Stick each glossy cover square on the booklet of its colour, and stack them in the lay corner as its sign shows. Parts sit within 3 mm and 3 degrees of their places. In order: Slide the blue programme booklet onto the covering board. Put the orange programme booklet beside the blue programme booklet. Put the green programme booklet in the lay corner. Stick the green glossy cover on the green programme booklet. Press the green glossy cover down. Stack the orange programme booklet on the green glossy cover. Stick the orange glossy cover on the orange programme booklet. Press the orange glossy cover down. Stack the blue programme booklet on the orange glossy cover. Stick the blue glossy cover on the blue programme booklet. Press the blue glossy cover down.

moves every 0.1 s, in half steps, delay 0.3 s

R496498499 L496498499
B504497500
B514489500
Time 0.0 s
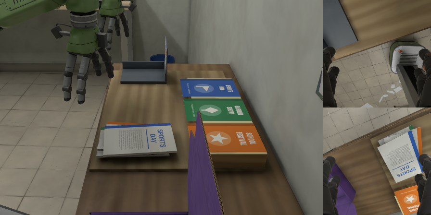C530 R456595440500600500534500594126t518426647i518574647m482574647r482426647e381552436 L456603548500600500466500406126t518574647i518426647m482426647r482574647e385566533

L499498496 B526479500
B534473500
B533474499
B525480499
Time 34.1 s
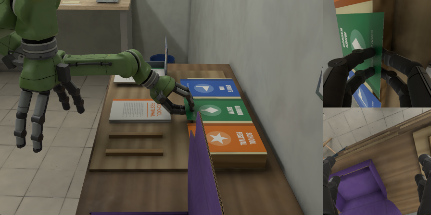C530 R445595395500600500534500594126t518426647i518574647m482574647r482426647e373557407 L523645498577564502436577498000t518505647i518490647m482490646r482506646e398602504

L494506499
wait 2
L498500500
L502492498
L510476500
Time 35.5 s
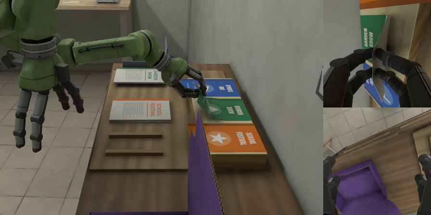C530 R445595395500600500534500594126t518426647i518574647m482574647r482426647e373557407 L534627498577564502436577499000t518503645i518492647m482492646r482503644e407594503

L509410509t500486493i500525485m500524486r500484492
L487418518t500485492i500524486m500523487r500482489
L467440527
L450456537
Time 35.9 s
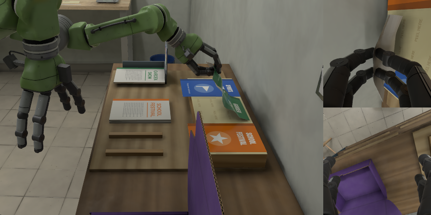C530 R446595395500600500534500594126t518426647i518574647m482574647r482426647e373557407 L542607498577564502436577499000t518503645i518492647m482493646r482503644e417583503

L433468542
L417484552
L408494559
L403500564
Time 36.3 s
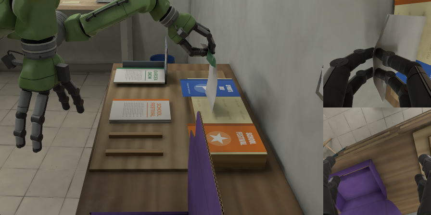C530 R445595395500600500534500594126t518426647i518574647m482574647r482426647e373557407 L535595505577564502436577498000t518503645i518492647m482492646r482503644e415581505

L401500564
L401502564
L403502566
L409504567
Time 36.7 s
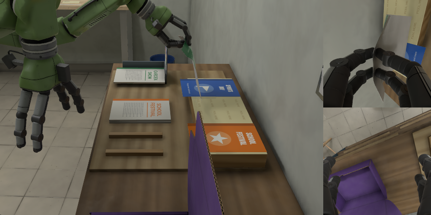C530 R445595395500600500534500594126t518426647i518574647m482574647r482426647e373557407 L517594517577564502436577498000t518503645i518492647m482492646r482503644e401588510

L414506570
L428508576
L439510582
L454514590
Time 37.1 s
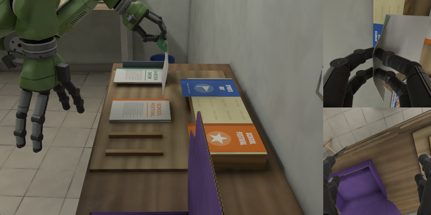C530 R445595395500600500534500594126t518426647i518574647m482574647r482426647e373557407 L498594531577564502436577499000t518503645i518492647m482492646r482503644e386593514

L469516596
L484520603r500483491
L492522604
L497518597
